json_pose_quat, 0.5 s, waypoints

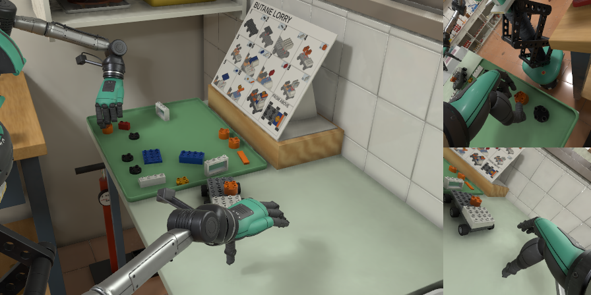R 567 -95 65, 26 29 -92, 77 52 38, 96, tips 15 -12 123, 21 106 124, 4 106 125, -13 107 122, -28 104 102. L 263 502 28, 0 1 -100, 23 97 1, 18, tips 16 -24 107, 17 -70 108, 6 -43 74, -9 -40 65, -21 -39 60. Base. Camera 391 -802 674, 14 86 -49, 99 -16 1
{"right": {"position": [0.567, -0.095, 0.065], "rotation": [0.051, 0.453, 0.869, 0.191], "gripper": 0.096, "thumb": [0.015, -0.012, 0.123], "index": [0.021, 0.106, 0.124], "middle": [0.004, 0.106, 0.125], "ring": [-0.013, 0.107, 0.122], "little": [-0.028, 0.104, 0.102]}, "left": {"position": [0.263, 0.502, 0.028], "rotation": [0.001, -0.116, -0.993, -0.003], "gripper": 0.018, "thumb": [0.016, -0.024, 0.107], "index": [0.017, -0.070, 0.108], "middle": [0.006, -0.043, 0.074], "ring": [-0.009, -0.040, 0.065], "little": [-0.021, -0.039, 0.060]}, "base": [0.000, 0.000, 0.000]}

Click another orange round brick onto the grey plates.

{"right": {"position": [0.568, -0.096, 0.064]}, "left": {"position": [0.261, 0.504, 0.022], "gripper": 0.007, "thumb": [0.017, -0.030, 0.107], "index": [0.018, -0.060, 0.108], "ring": [-0.010, -0.040, 0.066]}}
